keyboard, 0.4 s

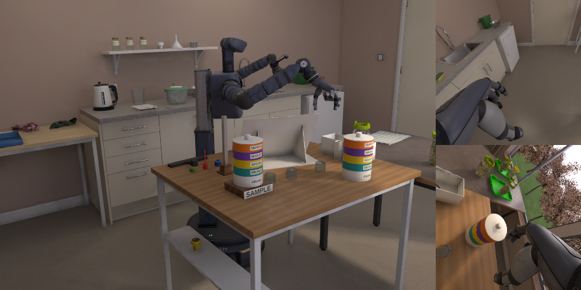R 490 316 1746, -3 97 -26, 99 0 -14, 73, tips 15 2 125, 24 91 125, 7 91 125, -10 40 66, -21 39 59. L 484 312 2865, 33 94 -9, -25 0 -97, 49, tips 15 -3 125, 15 -91 126, 6 -43 74, -10 -40 66, -21 -39 59. Base. Camera 654, -1 26 96, 100 4 0

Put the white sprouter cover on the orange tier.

esc
